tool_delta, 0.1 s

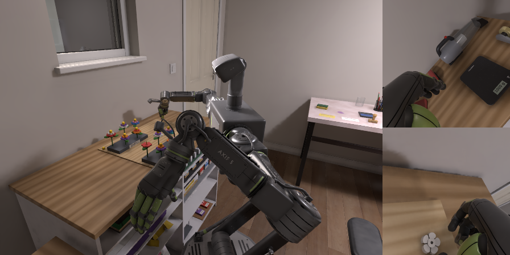R -213 597 1542, 0 100 0, -29 0 96, 20, tips 17 23 106, 17 72 107, 6 44 74, -10 40 66, -21 39 59. L -82 400 422, 0 100 0, 70 0 72, 96, tips 15 12 123, 21 -106 124, 4 -106 125, -13 -107 122, -28 -104 102. Base. Camera 637, 0 40 92, 100 -1 0

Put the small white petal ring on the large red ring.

R500503509500500500500t500499500m500500499r499500500l500501500 L500500500 B500500500
